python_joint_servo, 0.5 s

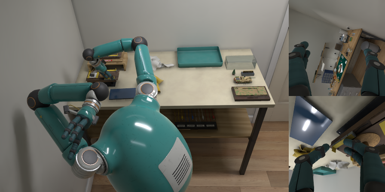R joints 132 84 -102 100 -83 103 -125, 482 -394 93, -17 -38 -91, 96 -27 -7, 33, tips 0 -26 146, 12 23 145, -12 25 147. L joints 145 22 -21 133 -129 -93 -60, 27 302 473, -24 96 -13, 32 -5 -95, 126, tips 0 75 145, 12 -74 147, -12 -74 147. Torso joints 374. Camera -477 577 1131, 43 -60 -68, -85 -53 -7
right.servo_j([2.298, 1.460, -1.778, 1.748, -1.442, 1.800, -2.190])
right.gripper.move(0.033)
right.move_thumb(0.000, -0.026, 0.146)
right.move_index(0.012, 0.023, 0.145)
right.move_middle(-0.012, 0.025, 0.147)
left.servo_j([2.537, 0.386, -0.358, 2.322, -2.245, -1.615, -1.046])
left.gripper.move(0.126)
left.move_thumb(0.000, 0.075, 0.145)
left.move_index(0.012, -0.074, 0.147)
left.move_middle(-0.012, -0.074, 0.147)
torso.move(0.374)

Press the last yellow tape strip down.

right.servo_j([2.294, 1.507, -1.776, 1.795, -1.442, 1.816, -2.219])
right.gripper.move(0.035)
right.move_index(0.012, 0.025, 0.147)
right.move_middle(-0.012, 0.024, 0.147)
left.servo_j([2.536, 0.387, -0.358, 2.321, -2.245, -1.616, -1.045])
